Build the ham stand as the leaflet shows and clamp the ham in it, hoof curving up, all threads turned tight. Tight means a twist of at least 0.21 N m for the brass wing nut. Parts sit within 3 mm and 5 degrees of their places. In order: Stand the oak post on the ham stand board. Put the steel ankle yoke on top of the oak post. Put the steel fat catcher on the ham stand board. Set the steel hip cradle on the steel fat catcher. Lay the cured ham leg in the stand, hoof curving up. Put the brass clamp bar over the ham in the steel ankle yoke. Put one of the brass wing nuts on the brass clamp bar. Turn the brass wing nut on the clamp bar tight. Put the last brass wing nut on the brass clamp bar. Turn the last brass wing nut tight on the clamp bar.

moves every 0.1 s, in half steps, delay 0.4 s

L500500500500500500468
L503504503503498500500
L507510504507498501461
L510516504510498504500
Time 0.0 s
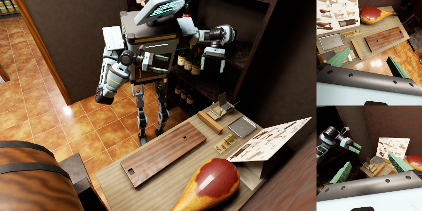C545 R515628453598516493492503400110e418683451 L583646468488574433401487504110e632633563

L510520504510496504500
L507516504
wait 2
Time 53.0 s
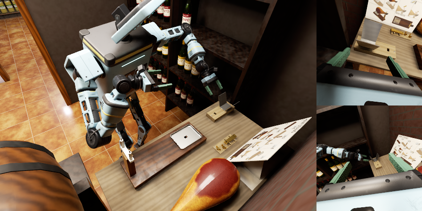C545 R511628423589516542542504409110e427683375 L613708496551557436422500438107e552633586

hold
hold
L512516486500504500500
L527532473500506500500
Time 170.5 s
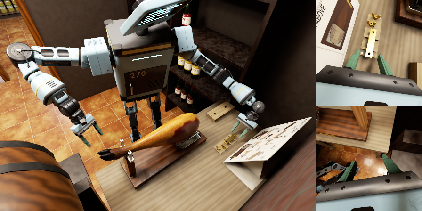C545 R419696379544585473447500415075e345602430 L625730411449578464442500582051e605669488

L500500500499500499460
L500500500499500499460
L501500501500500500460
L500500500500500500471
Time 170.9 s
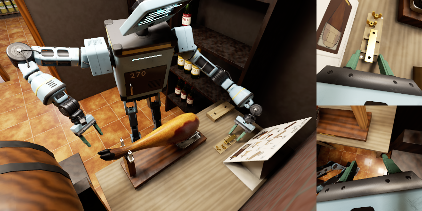C545 R419696379544585473447500415075e345602430 L623733410449578464442500582051e604670488

hold
hold
hold
hold
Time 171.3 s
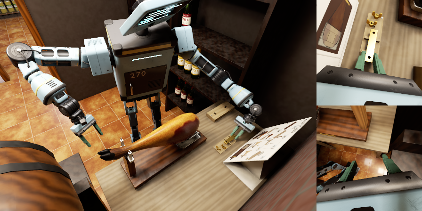C545 R419696379544585473447500415075e345602430 L623733410449578464442500582021e604670488

L499472499501498501500
L496444499
L487420493500492500500e515490538
L477410488500486500500
L472400483497484500500
R500500500 L468398478499480501500
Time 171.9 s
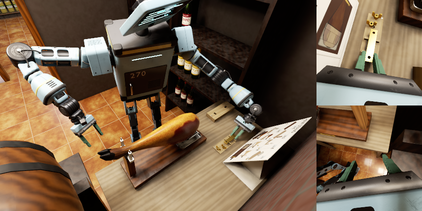C545 R420696379544585473447500415075e345602430 L623729410449578464441500581021e606669491

L461402477499478501500
L455404474499474501500
L447412471500470500500
L441416468499468501500
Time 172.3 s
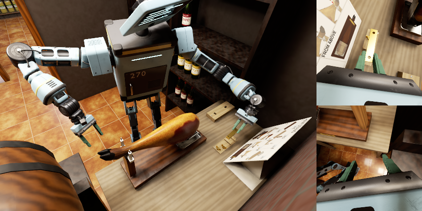C545 R419696379544585472447500415075e345602430 L618709407454578458433501575021e609665500

L435422465499466501500
L434426464499464501500e497500475
L431430464499462501500
L431430464499462501500
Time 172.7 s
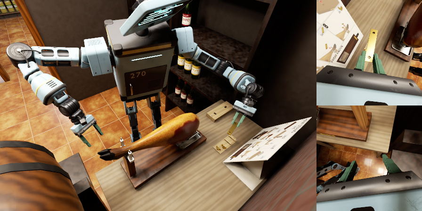C545 R420696379544585472447500415075e345602430 L608689401464578450420501559021e612661502

L431432464499462501500
L435434465499464501500
L448446473499472501500
L462460481499480501500
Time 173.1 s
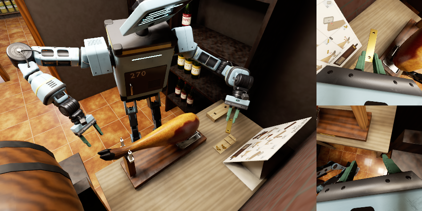C545 R420696379544585473447500415075e345602430 L593673393478578441407501536021e611661494

L480478491499488501500
hold
hold
hold
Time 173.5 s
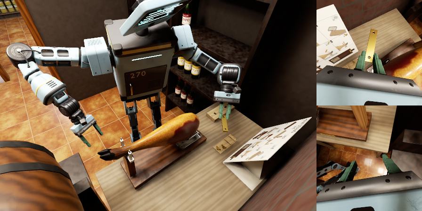C545 R419696379544585473447500415075e345602430 L580660386492578438401501513021e608660480

hold
B500497499
B499493497
B498488495
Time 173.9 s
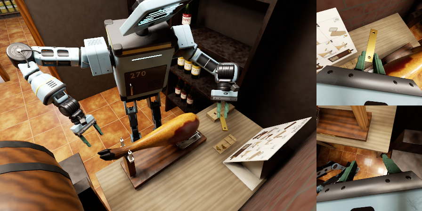C545 R420696379544585473447500415075e345602430 L579659385494578437400500510021e607659479

B498484494
B497479493
B497475491
B496472489
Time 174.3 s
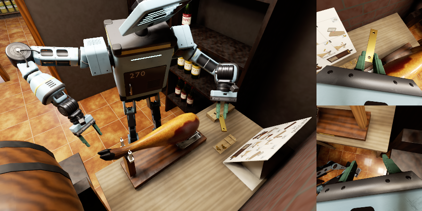C545 R415696379544585472446500416075e342602430 L574659384493578437401500511021e604659477

B496469488
B495466487
B495465486
B495464486
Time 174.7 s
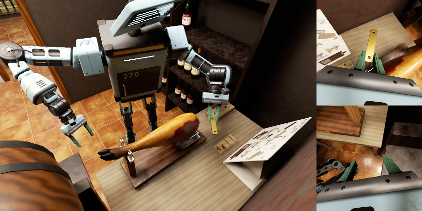C545 R401696379543585471444500417075e330602431 L560659378491578438401500514021e594659472

B495463486
B494463486
B494464486
B495465487
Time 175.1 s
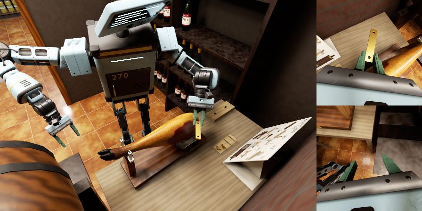C545 R383696378542585469441500419075e313602434 L542659372489578438401500517021e578659463

B496467487
B496470488
B496474490
B497477492
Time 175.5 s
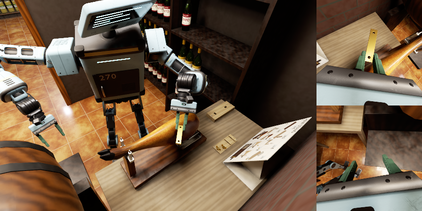C545 R363696379541585467438500422075e295602438 L521659367487578438402500521021e561659456

B497481493
B498485494
B499490496
B500495498
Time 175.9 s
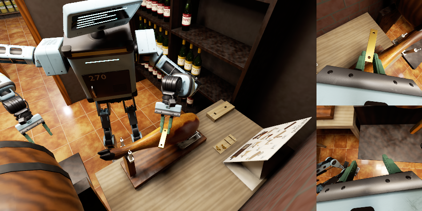C545 R346696380540585466435500424075e281602441 L504659362485578439403500525021e548659451

hold
hold
hold
hold
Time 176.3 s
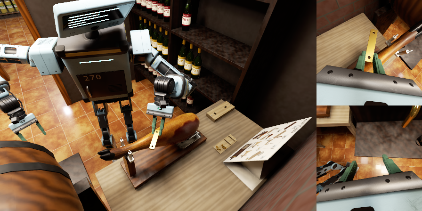C545 R341696381539585466434500425075e276602442 L499659361484578439403500526021e543659449

hold
L479492492500488500500
L459486482499476502500
L442482475497468500500
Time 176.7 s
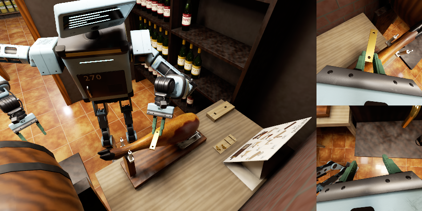C545 R342696381539585466434500425075e276602442 L500659361484578439403500526021e543659449

L436484475500466500500e450486429
L433484476500464500500e455466430
L436488475499464502500e459454435
L436492475499464502500e455450437
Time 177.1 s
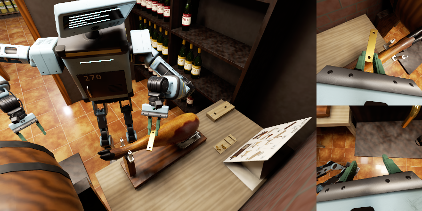C545 R342696381539585466434500425075e276602442 L492657358493578437401500511021e537659440

L436496475499464502500e449448438
L435494474499466502500e442446440
L435498477500466500500e434446444
L435500477500464500500e428446450
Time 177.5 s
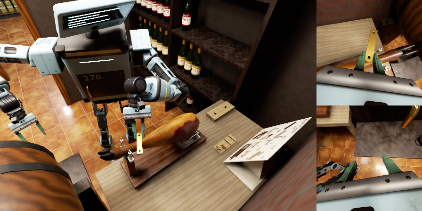C545 R342696381539585466434500425075e276602442 L478654352510578438401500484021e527651425

L437500478499466502500e426446456
L444500481499470502500e432454465
L456500485500476500500e442464475
L476500492500488500500e467478488
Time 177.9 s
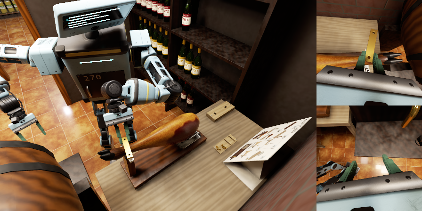C545 R342696381539585466434500425075e276602442 L464654347527578443409500458021e513639413

hold
hold
hold
hold
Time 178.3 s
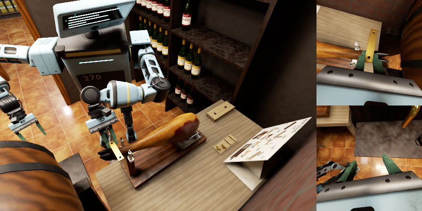C545 R341696381539585466434500425075e276602442 L454654344536578449418501442021e501631407

hold
hold
hold
hold
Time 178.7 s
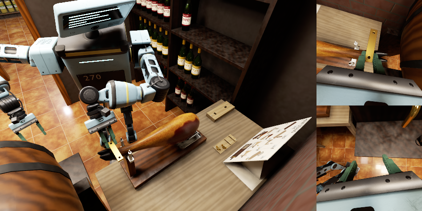C545 R342696381539585466434500425075e276602442 L454654344536578449418500443021e501631407

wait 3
L513498522e525486506
L526498546e549470514
L532502561e559462518
L531510560e555464520
L520524540503502500500e535474516
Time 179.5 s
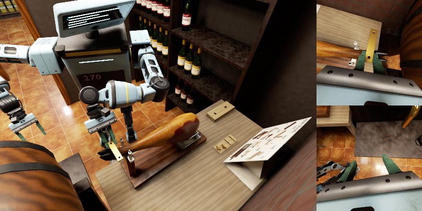C545 R341696381539585466434500425075e276602442 L455654346536578449418500443021e503630408

L507532518e516484509
L500532503e503490502
L499526502e500492500
L500518500e500492500
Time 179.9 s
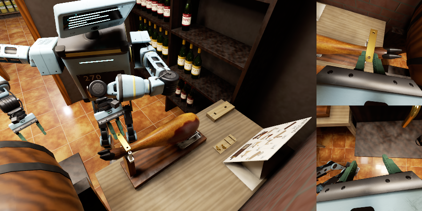C545 R342696381539585466434500425075e276602442 L461657357536578448418500443021e514623412

L500514500e500492500
Le500496500
L500502500
hold
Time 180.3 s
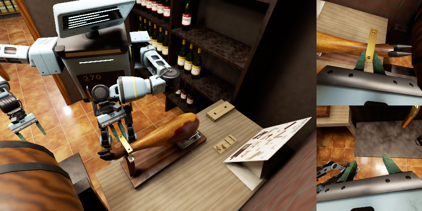C545 R342696381539585466434500425075e276602442 L461662357536578449418500443021e515621412

hold
L500506500
L500514500500500500526
L499512502
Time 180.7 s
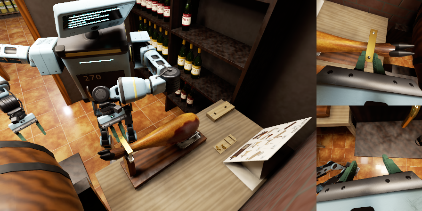C545 R342696381539585466434500425075e276602442 L462664357536578449418500443021e515621412

hold
hold
L499496502
L494476508e496464499
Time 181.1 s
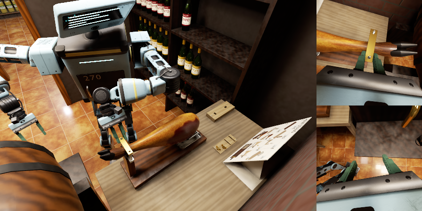C545 R342696381539585466434500425075e276602442 L461666357535578449418500443044e515622412

L491454516e493430502
L492438524500496500500e494414508
L503438530500492503503e503420517
L539458528501482508500e530452527
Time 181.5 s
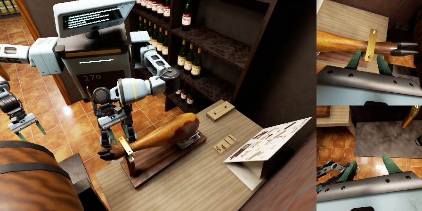C545 R342696381539585466434500425075e276602442 L461664358536578449418500443047e515619412

L574480524503472512500e556484536
L592496523504468515500
L592496523503468517500
L589502523504468515500
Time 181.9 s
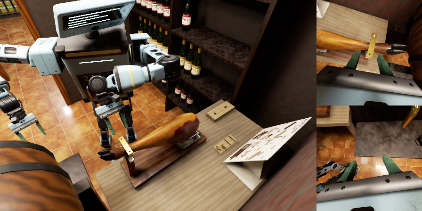C545 R341696381539585466434500425075e276602442 L465651364537580452424497435050e516604416

L588506522504468515503
L588512522504468515500
L589516523502468514500
L588524525502468514500e553516559
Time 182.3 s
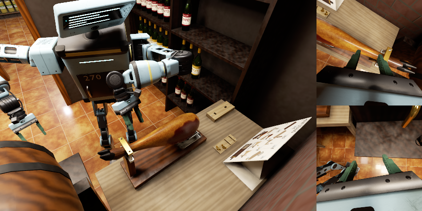C545 R342696381539585466434500425075e276602442 L483651369537585462440491421050e531606425

L587528524504468515500
L586530521504468515500
L586534521502468514500
L586534521502470514500
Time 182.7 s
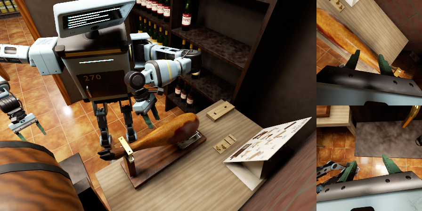C545 R342696381539585466434500425075e276602442 L502655374535590473462487409053e543610437

L587534524504470515500
L585534523503468517500
L579532521502470514500
L565526516502476511500
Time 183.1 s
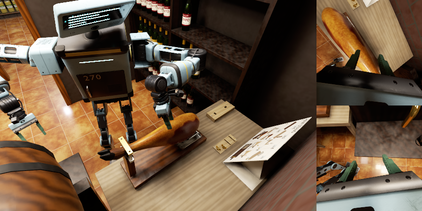C545 R342696381539585466434500425075e276602442 L521662378530594483486486402053e552616450

L549518511501482508500
L525510506500490503500
hold
hold
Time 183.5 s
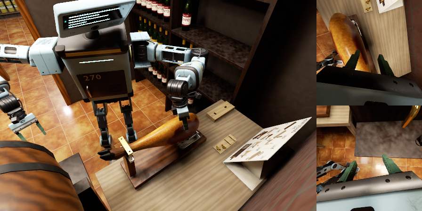C545 R342696381539585466434500425075e276602442 L538669383522597490509488401053e557620460

L500500500500500500500
B501501500
B505506499
B512513498
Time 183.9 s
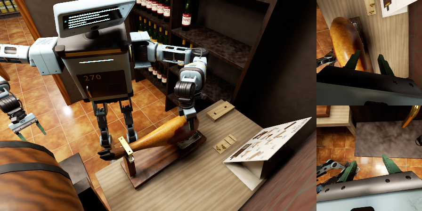C545 R342696381539585466434500425075e276602442 L542670384521597491513488402053e557621461

L504502498 B519520497
B521523497
B518519497
B511511498
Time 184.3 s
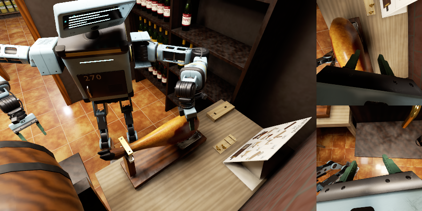C545 R344696380539585465434500425075e279602441 L544669382521597491513488402053e560621459

hold
hold
hold
hold
